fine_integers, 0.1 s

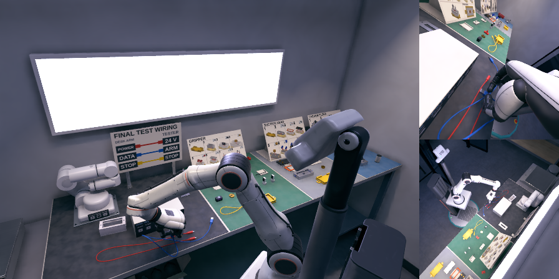R 537 119 47, 7 -3 -100, -37 -93 0, 0, tips 25 52 155, 26 80 158, 9 64 88, -15 62 79, -31 60 72. Base. Camera -119 620 921, 60 -68 -42, -75 -67 2
53700,11872,4683,30648,-5927,1177,0,2499,5152,15455,2595,8045,15792,923,6447,8834,-1483,6176,7886,-3144,6001,7165,0,0,0

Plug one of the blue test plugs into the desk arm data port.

53899,11484,4599,30617,-5917,1035,0,2530,6030,15004,2758,7125,15293,921,6449,8824,-1448,6162,7895,-3142,5999,7103,3,6,0
